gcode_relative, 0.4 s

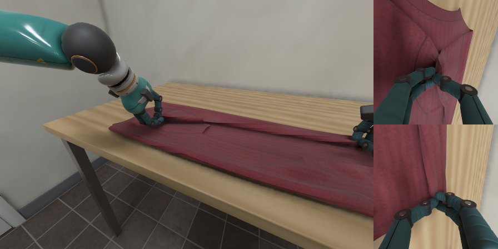R 604 -227 32, 66 1 -75, 75 1 66, 0, tips 0 -4 142, 12 7 145, -12 7 145. L 493 286 39, 64 0 -77, 77 2 64, 0, tips 0 3 141, 12 -8 145, -12 -7 145. Base. Head 26 29. Camera 187 40 217, 79 38 -48, 43 -90 0

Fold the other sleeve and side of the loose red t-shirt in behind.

T1 G91 G1 X0.0 Y0.0 Z0.0 A0.0 B0.0 C0.0 S20.5
T1 M100 (thumb) 0.0 -23.6 9.2
T1 M100 (index) 0.0 18.8 6.5
T1 M100 (middle) 0.0 18.5 6.5
T2 G91 G1 X0.0 Y0.0 Z0.0 A0.0 B0.0 C0.0 S20.2
T2 M100 (thumb) 0.0 22.8 8.9
T2 M100 (index) 0.0 -18.4 6.5
T2 M100 (middle) 0.0 -17.6 6.2
